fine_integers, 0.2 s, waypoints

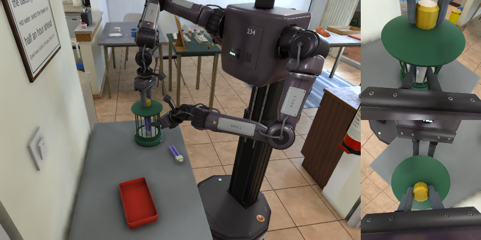R 446 -238 212, 0 0 -100, 85 53 0, 32. L 425 -188 120, 30 -77 -57, -93 -36 0, 25. Base. Camera 864 635 746, -48 -68 -55, -83 56 3
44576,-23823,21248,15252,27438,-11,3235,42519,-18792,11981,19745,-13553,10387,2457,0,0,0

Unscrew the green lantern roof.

44528,-23771,21255,11161,29354,3,4735,42486,-18719,11503,19781,-13565,10362,1400,-6,2,0
